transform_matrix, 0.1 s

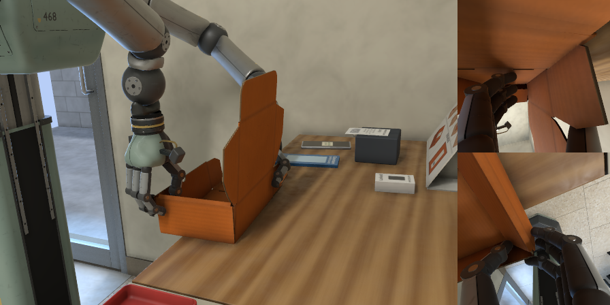R 370 -108 817, 0 0 -100, -36 -93 0, 38, tips 0 -45 143, 23 5 142, 0 10 147, -23 -9 131. L 513 108 800, 20 -81 -55, 98 16 12, 49, tips 0 32 145, 23 -36 146, 0 -36 146, -23 -36 146. Base. Camera 793 -760 1135, -36 89 -28, 93 37 -5
right matrix: 0.935 -0.355 0.000 0.370 -0.355 -0.935 -0.003 -0.108 0.001 0.002 -1.000 0.817; gripper: 0.038; thumb: 0.000 -0.045 0.143; index: 0.023 0.005 0.142; middle: 0.000 0.010 0.147; ring: -0.023 -0.009 0.131
left matrix: 0.013 0.980 0.201 0.513 0.566 0.158 -0.809 0.108 -0.824 0.124 -0.553 0.800; gripper: 0.049; thumb: 0.000 0.032 0.145; index: 0.023 -0.036 0.146; middle: 0.000 -0.036 0.146; ring: -0.023 -0.036 0.146
base: 0.000 0.000 0.000

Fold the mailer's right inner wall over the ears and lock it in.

right matrix: 0.935 -0.355 -0.001 0.370 -0.355 -0.935 -0.004 -0.108 0.001 0.004 -1.000 0.816; gripper: 0.049; thumb: 0.000 -0.057 0.145; index: 0.023 0.002 0.142
left matrix: 0.023 0.977 0.212 0.509 0.576 0.160 -0.802 0.109 -0.817 0.141 -0.559 0.783; gripper: 0.045; thumb: 0.000 0.028 0.144; index: 0.023 -0.043 0.148; middle: 0.000 -0.036 0.147; ring: -0.023 -0.036 0.147
